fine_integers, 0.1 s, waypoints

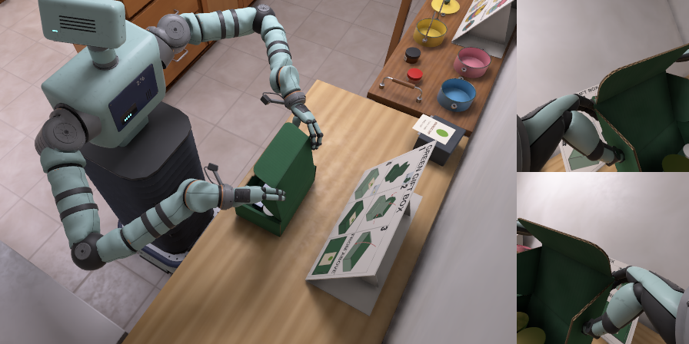R 590 -49 191, 31 58 -75, 86 17 49, 60, tips 10 4 104, 18 76 106, 3 76 105. L 590 146 191, 33 -57 -76, -86 15 -49, 60, tips 11 -4 105, 17 -77 106, 4 -76 105. Base. Camera 877 -507 1130, -31 45 -84, 85 52 -4
59030,-4927,19084,-16532,-23363,-10710,5982,1022,362,10433,1786,7608,10558,349,7600,10519,59038,14619,19066,16934,-23281,10635,6040,1104,-351,10472,1745,-7678,10554,358,-7624,10516,0,0,0

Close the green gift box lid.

56894,-4877,17562,-16555,-23735,-11378,7024,1447,-371,10429,1786,8008,10558,354,7865,10514,56766,14588,17557,16885,-23653,11399,6779,1412,286,10370,1749,-7924,10559,362,-7892,10508,5,-5,2
